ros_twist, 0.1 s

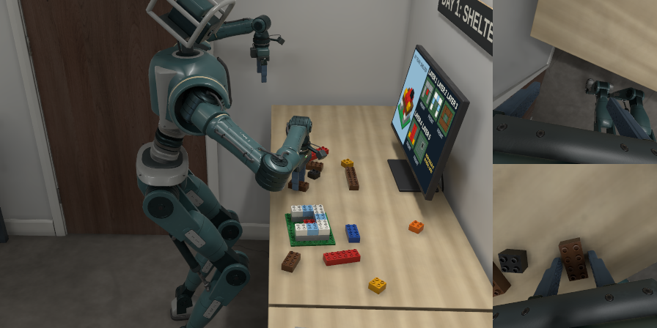R 366 -187 20, 0 -1 -100, -56 -83 0, 44. L 332 398 202, 1 0 -100, 0 -100 0, 110. Base. Camera 3 -1720 934, 11 87 -47, 99 -13 -1

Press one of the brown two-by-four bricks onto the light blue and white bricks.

right_twist: {linear: {x: 0.000, y: 0.000, z: -0.003}, angular: {x: 0.00, y: 0.00, z: 0.00}}
right_gripper: {position: 0.004}
left_twist: {linear: {x: 0.000, y: 0.000, z: 0.000}, angular: {x: 0.00, y: 0.00, z: 0.00}}
left_gripper: {position: 0.110}
cmd_vel: {linear: {x: 0.000, y: 0.000}, angular: {z: 0.00}}
